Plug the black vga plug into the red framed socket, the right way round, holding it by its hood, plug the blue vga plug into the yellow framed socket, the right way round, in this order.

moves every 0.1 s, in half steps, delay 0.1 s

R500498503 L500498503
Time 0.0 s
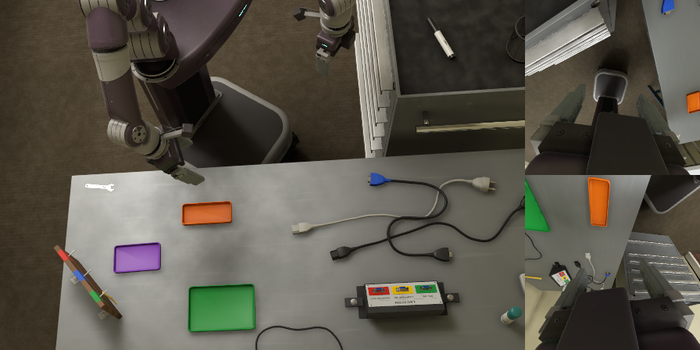C567 R428849407542591507467508594094e401747452 L514849475500600501446500416094e478757523

B503500497
B512498490
B524496481
B536494472
B546492465
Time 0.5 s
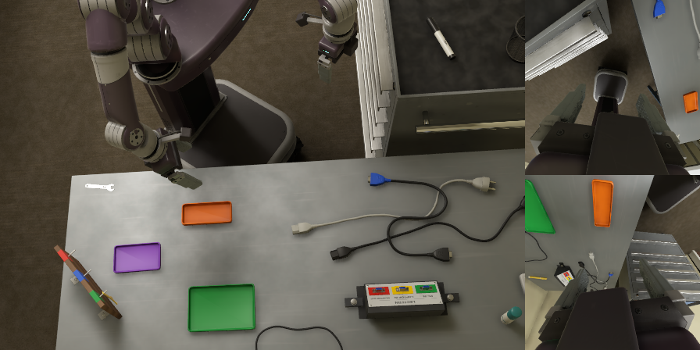C567 R427848403542590505471508595094e403747448 L516848467500600500442500418094e482757518

B555490458
R501500499 B560489453
B562488451
B562488451
L497498503 B560489452
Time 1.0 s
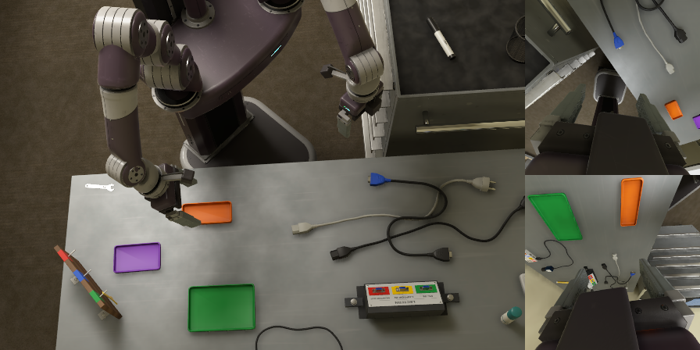C567 R429849379542591498487508599094e411747430 L527849428500600501430500429094e500757486

B556490456
B549491462
B540493469
B529495477
B517497486
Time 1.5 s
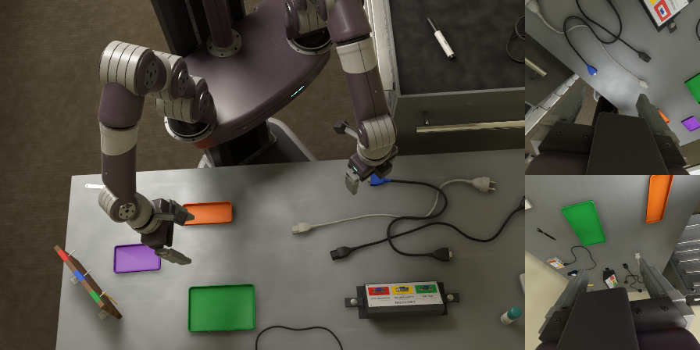C567 R426849359542591493502507600094e416747411 L530849393500600501420500440094e512757453

hold
hold
hold
hold
hold
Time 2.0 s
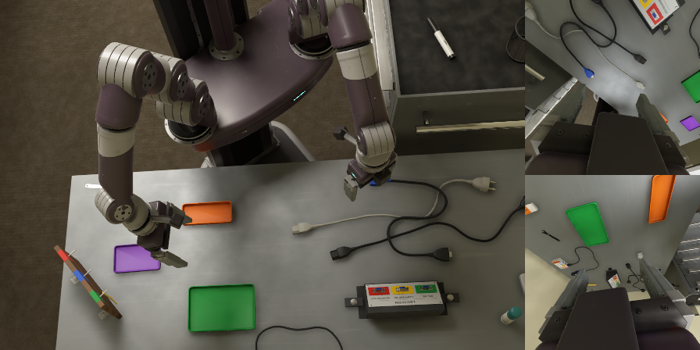C567 R425848358542590491503508600094e417747408 L530848391500600501419500441094e514757448

hold
hold
hold
hold
hold
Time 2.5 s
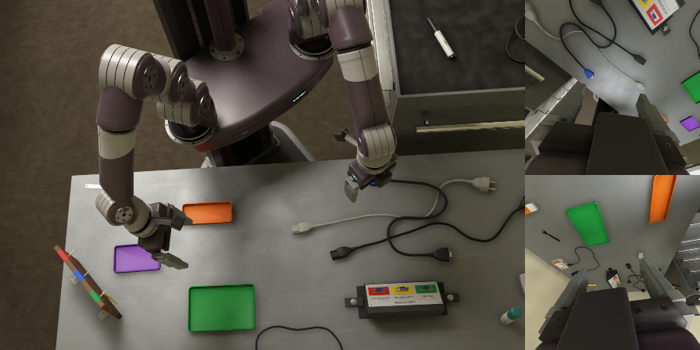C567 R425849357542591492503508600094e417747408 L530849390500600501419500441094e514757448

R514504503493478507470 L517502494494518492470
R531510506487454516500 L537506486487538479500
R548516508480430523500 L552508479484556468500
R558520510475412526500 L562506474481568459500
R565522508472402526500 L565504471481576456500
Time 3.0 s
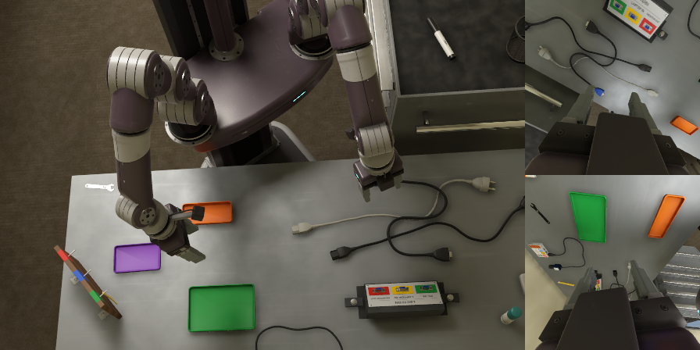C567 R433852358532595496463516592064e420747407 L538850386515598490406511468064e514757449

R568522508470400524500 L563502467483580452500
R569522507469400523500 L558500470486580449500
R571520505469400520500 L552496470490580448500
R575520504469400520500 L545496471491580446500
R578522504468400519500 L538496473494580446500
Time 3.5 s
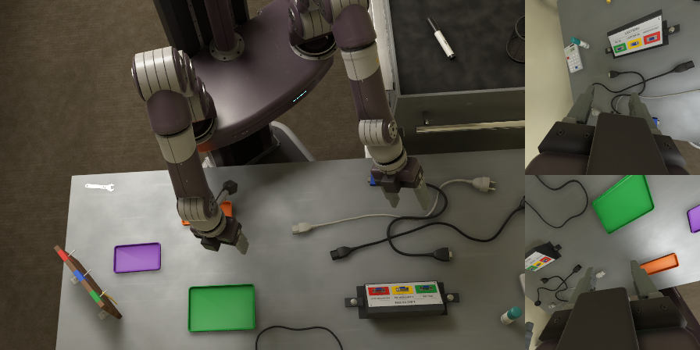C567 R451858359515598491403516518064e431748407 L554852377537583458421552533064e515757451

R583522504468398516500 L531498477497580443500
R583520504468404513500 L524500481498578445500
R571516502473426507500 L513502490500562455500
R554512503479448504500 L506500497501542467500
R544510501483458503500 L503500497500534475500
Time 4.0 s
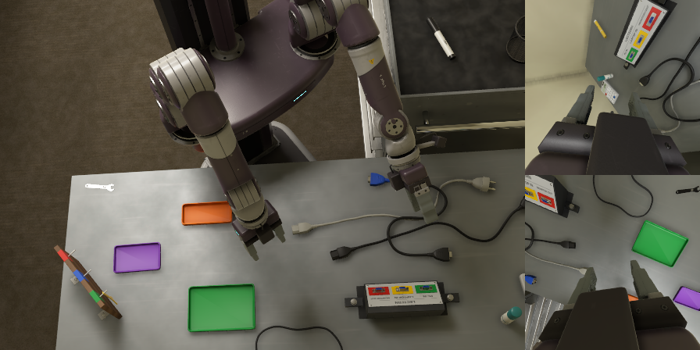C567 R472864359515596476420498439064e443751406 L560853372533566433485574566064e516774462

R544510501484462501500e513506496 L503502494501532476500e502540518
R551510503483458500500e527510493 L501504496501536473500e506526508
R575516504475444500500e542514486 L500508500500548466500e511520506
R599522505465432499500e555526484 L499512501500560458500e518514501
R617528506456426499500 L494518506501570450500e528504491
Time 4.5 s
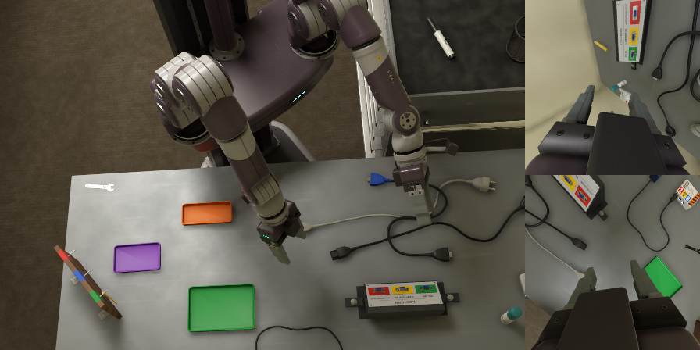C567 R488868359527591467455482412064e450754403 L561854371522560423530571564064e517783466

R626528506450422499500 L489522511503578446500e535498487
R630528508446420497500 L483526520501582448500e542496483
R633528508442422499500 L478530528501582450500e548498480
R630528508436426499500 L473532535500584455500
R629530506432428498500 L471534544498586459500
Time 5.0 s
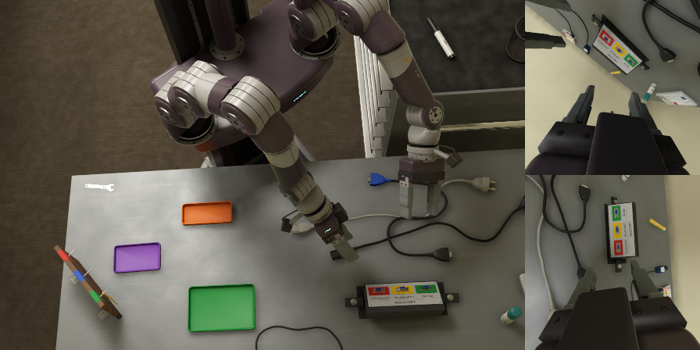C567 R523876360554572456519439423064e470768400 L557861375490557418590541518064e526783463

R619528508429430503500 L469536551496586465500
R606526509427428512500 L469534557496586470500
R589524509427428517500 L471534564494586477500
R576524508425428522500 L471534569493586482500
R568522508427428523500 L471534572491586489500
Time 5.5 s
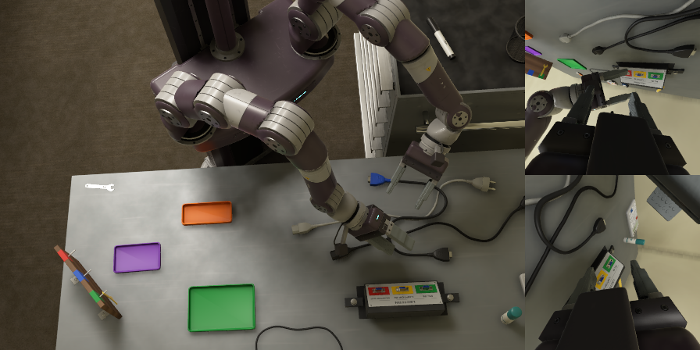C567 R552884362577551462556417501064e486789398 L549870390449561439582513444064e537790460

R562522508427428523500 L472536574490586496500
R557524508427428520500 L476544575490584501500
R552524507424428517500 L478554576490584507500
R545524505424428515500e501532484 L481562574492580511500e530594462
R537524505427428515500 L483568568493572513500
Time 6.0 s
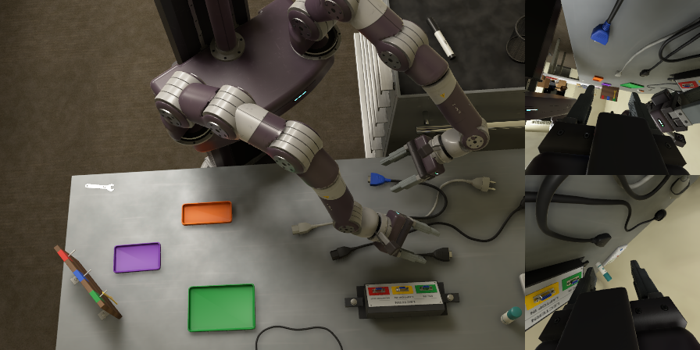C567 R569891365586547483539459583064e490803394 L543882409418555485519502402064e548804453

R528526506438438512500 L485568550496550510500
R523526503456456507500 L487564524499524504500
R513518501477476503500 L492546509
R501506499492490500500 L496520501
hold
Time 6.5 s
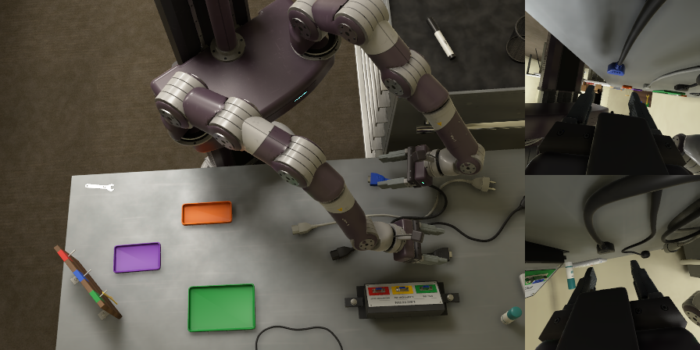C567 R576897366586550499501500600064e491813391 L541897417413549509489499401064e552823447

L497498500
L497498500501500499500
hold
hold
R496496501
